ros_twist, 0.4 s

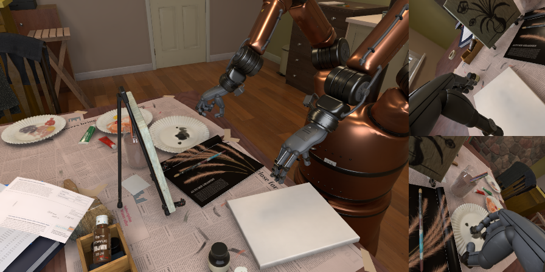R 581 -146 880, 6 4 -100, 76 -65 2, 15, tips 14 19 90, 14 57 91, 6 36 62, -9 34 55. L 557 208 902, 0 0 -100, -100 0 0, 81, tips 13 10 103, 18 -89 104, 3 -89 105, -11 -90 102. Camera 977 580 1315, -39 -76 -52, -88 47 -1

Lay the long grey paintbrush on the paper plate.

right_twist: {linear: {x: 0.077, y: 0.068, z: -0.074}, angular: {x: 0.07, y: -0.07, z: -0.71}}
right_gripper: {position: 0.013}
right_thumb: {thumb_x: -0.001, thumb_y: -0.002, thumb_z: 0.000}
right_index: {index_x: -0.003, index_y: 0.000, index_z: -0.001}
right_middle: {middle_x: -0.003, middle_y: 0.000, middle_z: 0.000}
right_ring: {ring_x: 0.000, ring_y: 0.000, ring_z: 0.002}
left_twist: {linear: {x: 0.000, y: 0.000, z: 0.000}, angular: {x: 0.00, y: 0.00, z: 0.00}}
left_gripper: {position: 0.081}
left_thumb: {thumb_x: 0.000, thumb_y: 0.000, thumb_z: 0.000}
left_index: {index_x: 0.000, index_y: 0.000, index_z: 0.000}
left_middle: {middle_x: 0.000, middle_y: 0.000, middle_z: 0.000}
left_ring: {ring_x: 0.000, ring_y: 0.000, ring_z: 0.000}
